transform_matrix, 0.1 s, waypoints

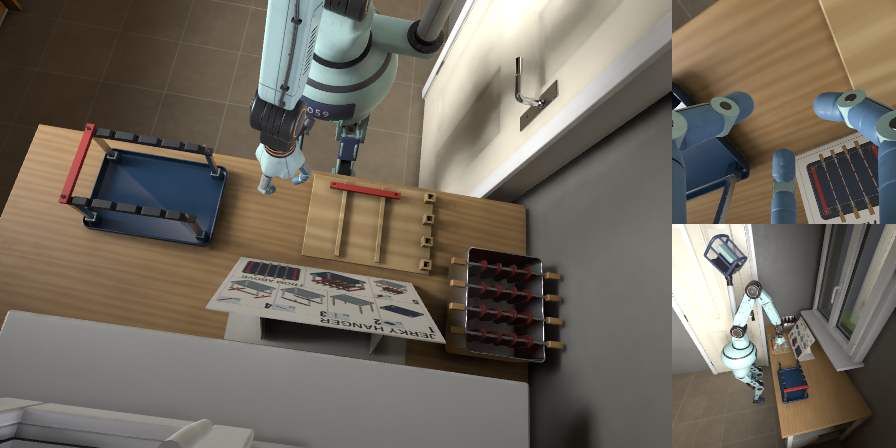R 322 -70 152, -1 -1 -100, 85 52 -1, 48, tips 0 -32 147, 27 16 147, -28 16 146. Base. Camera 689 14 993, -32 6 -95, -14 99 10
matrix: -0.524 0.852 -0.005 0.322 0.852 0.524 -0.006 -0.070 -0.002 -0.008 -1.000 0.152; gripper: 0.048; thumb: 0.000 -0.032 0.147; index: 0.027 0.016 0.147; middle: -0.028 0.016 0.146
base: 0.000 0.000 0.000

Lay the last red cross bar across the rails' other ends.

matrix: -0.408 0.913 -0.004 0.317 0.913 0.408 0.003 -0.021 0.005 -0.003 -1.000 0.129; gripper: 0.047; thumb: 0.000 -0.033 0.147; middle: -0.027 0.016 0.146
base: -0.001 0.000 0.000
